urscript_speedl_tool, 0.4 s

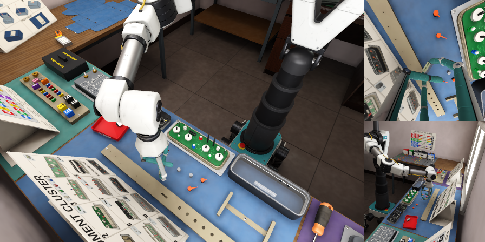R -77 626 292, 2 100 -1, 100 -2 -3, 50, tips 0 45 164, 22 11 201, -22 11 201. Base. Camera 684, 0 79 62, 100 0 0

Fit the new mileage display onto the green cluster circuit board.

speedl(in_tool([-0.097, 0.008, 0.001, 1.05, -0.39, -1.23]), a=5)
rq_move(204)
set_thumb([0.000, 0.000, 0.000])
set_index([0.000, 0.000, 0.000])
set_middle([0.000, 0.000, 0.000])
set_base([0.000, 0.000, 0.000])
